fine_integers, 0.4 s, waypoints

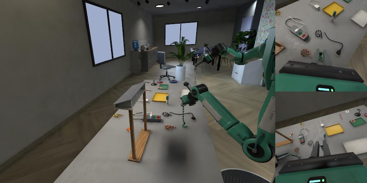R 556 -215 1198, 77 17 -62, 21 -98 0, 13. L 533 107 974, 55 -40 -73, -59 -81 -1, 14. Base. Camera 230 1026 1433, 57 -74 -35, -80 -60 -5
55608,-21450,119799,-27308,-2983,-13243,1350,53271,10747,97353,25984,-8529,10246,1352,0,0,0

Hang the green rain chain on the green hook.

55609,-21455,119794,-27303,-2977,-13245,707,53829,13769,108905,26646,-5893,11737,717,-1,0,1
